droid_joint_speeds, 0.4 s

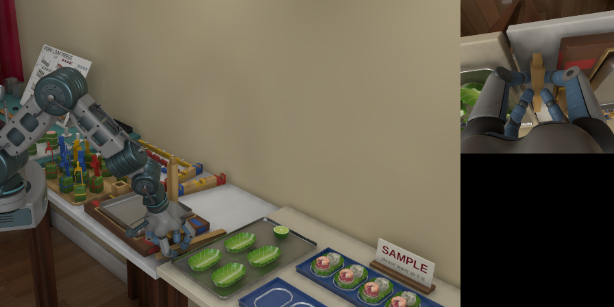R joints 82 -56 36 109 -21 22 -82, 513 -246 33, 31 22 -92, 35 88 33, 29, tips 0 -26 157, 27 0 157, 0 22 156, -22 0 156. Torso joints 586. Base. Camera 267 -1558 879, 26 88 -39, 96 -27 3

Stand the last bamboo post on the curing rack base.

[-0.04, 0.06, -0.24, -0.06, -0.06, 0.29, 0.11, 0.85, 0.000, 0.000, 0.000, 0.000, -0.003, 0.000, 0.000, 0.000, 0.000, 0.003, 0.000, -0.002, 0.000, 0.000, 0.000, 0.000]
